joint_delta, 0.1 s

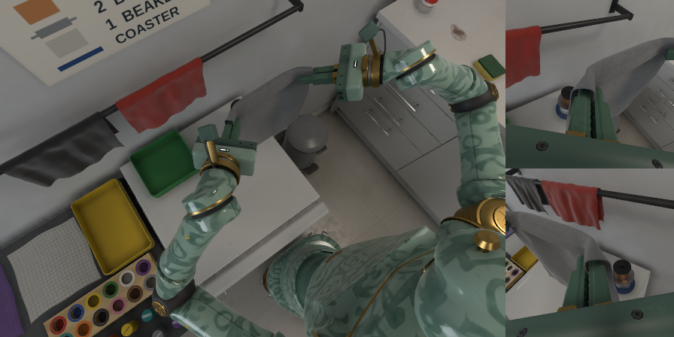R joints 90 48 -52 115 95 -74 46, 538 -116 1292, 67 61 -43, 67 -74 -1, 2. L joints 76 30 -32 116 90 -97 52, 533 79 1293, 67 -62 -42, -68 -73 0, 2. Torso joints 353. Base. Camera 299 198 1795, 25 -18 -95, -57 -82 0

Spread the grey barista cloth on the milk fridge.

R483485482497476500502498 L462508515495507500463502
